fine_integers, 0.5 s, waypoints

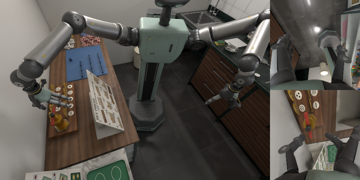R 527 -626 1060, -1 2 -100, -23 97 3, 57, tips 0 -38 145, 23 101 131, 0 37 147, -23 99 132. L 435 372 1015, 0 0 -100, 0 -100 0, 126, tips 0 76 145, 23 -74 147, 0 -74 147, -23 -74 147. Base. Camera 890 -184 1706, -61 2 -79, -2 100 4
52707,-62642,106005,3671,-31080,-389,5719,0,-3814,14462,2303,10073,13089,0,3676,14653,-2303,9922,13215,43467,37217,101477,31413,-1,-41,12610,0,7574,14486,2303,-7407,14654,0,-7407,14654,-2303,-7407,14654,0,0,0

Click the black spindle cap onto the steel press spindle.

51195,-58736,108317,3660,-31034,-432,7044,0,-4494,14456,2303,10237,12945,0,4327,14649,-2303,10165,12931,43470,37216,101487,31427,0,-18,12610,0,7575,14486,2303,-7410,14652,0,-7410,14652,-2303,-7410,14652,10,1,-1
